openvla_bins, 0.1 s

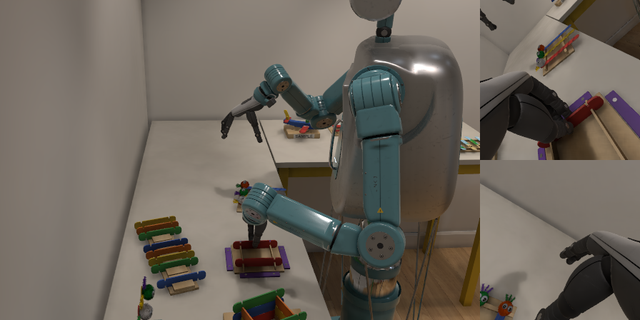R 6 -74 1565, -2 92 40, -96 -13 25, 96, tips 15 -12 123, 21 106 124, 4 106 125. L 40 216 1307, -4 88 48, 13 48 -87, 0, tips 16 -40 124, 24 -54 126, 7 -55 125. Base. Camera 1508, 2 -92 -40

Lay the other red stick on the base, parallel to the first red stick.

128 128 128 128 128 128 255 128 128 128 128 128 128 128 128 128 128 128 128 128 128 128 0 128 128 128 128 126 128 128 126 128 128 128 128
